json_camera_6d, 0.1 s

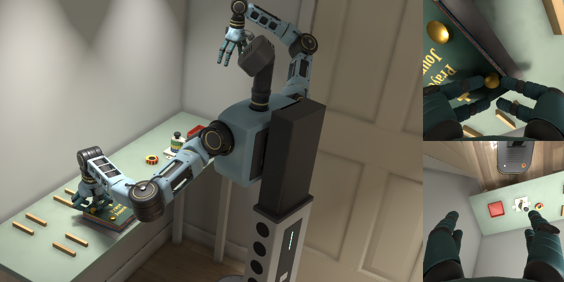R 91 -338 2073, -8 87 48, -69 30 -66, 112, tips 19 -66 131, 19 66 131, -19 66 131, -19 -66 131. L -413 238 1737, -11 83 54, -93 12 -36, 20, tips 19 17 108, 19 -20 109, -19 -12 106, -19 12 106. Base. Camera 1104, 8 -87 -48
{"right": {"position": [0.091, -0.338, 2.073], "rotation": [0.720, 0.383, -0.578, -0.689, 0.298, -0.661], "gripper": 0.112, "thumb": [0.019, -0.066, 0.131], "index": [0.019, 0.066, 0.131], "middle": [-0.019, 0.066, 0.131], "ring": [-0.019, -0.066, 0.131]}, "left": {"position": [-0.413, 0.238, 1.737], "rotation": [0.364, 0.542, -0.757, -0.925, 0.117, -0.361], "gripper": 0.020, "thumb": [0.019, 0.017, 0.108], "index": [0.019, -0.020, 0.109], "middle": [-0.019, -0.012, 0.106], "ring": [-0.019, 0.012, 0.106]}, "base": [0.000, 0.000, 0.000]}

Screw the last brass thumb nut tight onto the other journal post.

{"right": {"position": [0.091, -0.338, 2.073], "rotation": [0.720, 0.382, -0.579, -0.689, 0.298, -0.660], "gripper": 0.112, "thumb": [0.019, -0.066, 0.131], "index": [0.019, 0.066, 0.131], "middle": [-0.019, 0.066, 0.131], "ring": [-0.019, -0.066, 0.131]}, "left": {"position": [-0.413, 0.238, 1.737], "rotation": [0.362, 0.543, -0.758, -0.926, 0.117, -0.359], "gripper": 0.043, "thumb": [0.019, 0.030, 0.114], "index": [0.019, -0.037, 0.118], "middle": [-0.019, -0.028, 0.114], "ring": [-0.019, 0.029, 0.114]}, "base": [0.000, 0.000, 0.000]}
